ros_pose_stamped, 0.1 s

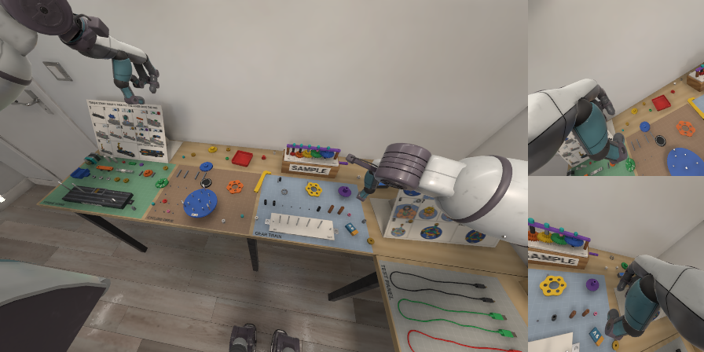R 536 -285 207, -1 1 -100, 85 -52 -1, 27, tips 24 22 137, 25 86 136, 8 54 93. L 588 432 460, 0 1 -100, -100 0 0, 27, tips 24 -22 137, 25 -86 135, 8 -54 93. Base. Head 9 50. Camera 125 12 710, 64 10 -76, 15 -99 0
right_pose: {position: {x: 0.5362, y: -0.2853, z: 0.2072}, orientation: {x: -0.873, y: -0.488, z: 0.002, w: 0.004}}
right_gripper: {position: 0.0274}
right_thumb: {thumb_x: 0.0238, thumb_y: 0.0224, thumb_z: 0.1374}
right_index: {index_x: 0.0251, index_y: 0.0860, index_z: 0.1357}
right_middle: {middle_x: 0.0082, middle_y: 0.0545, middle_z: 0.0930}
left_pose: {position: {x: 0.5881, y: 0.4322, z: 0.4596}, orientation: {x: -0.706, y: 0.708, z: 0.002, w: 0.003}}
left_gripper: {position: 0.0274}
left_thumb: {thumb_x: 0.0240, thumb_y: -0.0224, thumb_z: 0.1374}
left_index: {index_x: 0.0254, index_y: -0.0862, index_z: 0.1352}
left_middle: {middle_x: 0.0084, middle_y: -0.0542, middle_z: 0.0930}
base: {forward: 0.0000, left: 0.0000, turn_left: 0.000}
head: {pan: 0.149, tilt: 0.870}

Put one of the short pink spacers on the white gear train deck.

right_pose: {position: {x: 0.5353, y: -0.2927, z: 0.1722}, orientation: {x: -0.910, y: -0.414, z: 0.003, w: 0.000}}
right_gripper: {position: 0.0180}
right_thumb: {thumb_x: 0.0237, thumb_y: 0.0314, thumb_z: 0.1335}
right_index: {index_x: 0.0251, index_y: 0.0820, index_z: 0.1357}
right_middle: {middle_x: 0.0082, middle_y: 0.0539, middle_z: 0.0934}
left_pose: {position: {x: 0.5666, y: 0.4612, z: 0.4156}, orientation: {x: -0.706, y: 0.708, z: 0.000, w: 0.001}}
left_gripper: {position: 0.0184}
left_thumb: {thumb_x: 0.0240, thumb_y: -0.0314, thumb_z: 0.1334}
left_index: {index_x: 0.0254, index_y: -0.0822, index_z: 0.1352}
left_middle: {middle_x: 0.0086, middle_y: -0.0540, middle_z: 0.0933}
base: {forward: 0.0000, left: 0.0003, turn_left: 0.000}
